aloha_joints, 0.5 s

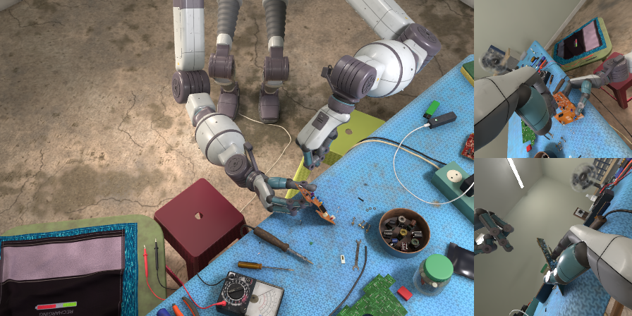R joints 76 0 -29 74 131 -15 -23, 945 190 56, 14 96 24, 95 -20 23, 24, tips 21 25 157, 23 86 157, 7 53 138. L joints 119 40 -52 88 71 -84 -15, 917 207 185, 15 20 -97, -64 76 6, 0, tips 29 -54 100, 26 -60 154, 8 -55 93. Torso joints 168. Camera 1746 44 1397, -56 -3 -83, -6 100 0
[2.082, 0.694, -0.906, 1.531, 1.240, -1.458, -0.259, 0.00, 0.029, -0.054, 0.100, 0.026, -0.060, 0.154, 0.008, -0.055, 0.093, 1.321, 0.005, -0.510, 1.289, 2.287, -0.266, -0.404, 0.21, 0.021, 0.025, 0.157, 0.023, 0.086, 0.157, 0.007, 0.053, 0.138, 0.168]

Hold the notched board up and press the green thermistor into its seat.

[2.075, 0.695, -0.936, 1.622, 1.221, -1.415, -0.540, 0.00, 0.030, -0.055, 0.100, 0.026, -0.059, 0.154, 0.008, -0.054, 0.093, 1.321, 0.005, -0.510, 1.289, 2.287, -0.266, -0.404, 0.20, 0.021, 0.025, 0.157, 0.023, 0.086, 0.157, 0.007, 0.053, 0.138, 0.168]
